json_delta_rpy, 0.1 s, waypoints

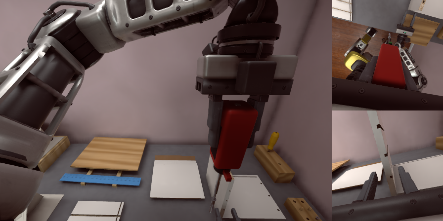R 458 17 844, 86 51 0, 51 -86 0, 45. L 325 55 1232, -14 -8 -99, 51 -86 0, 42. Base. Head 31 27. Camera 119 47 1370, 77 46 -45, 52 -86 0

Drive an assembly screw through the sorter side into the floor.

{"right": {"position": {"x": 17.2, "y": 10.3, "z": 1.0}}, "left": {"position": {"x": 0.2, "y": 0.4, "z": 0.6}, "grip": 0.29}, "base": {"forward": -0.3, "left": 0.1, "turn_left": 0.0}}
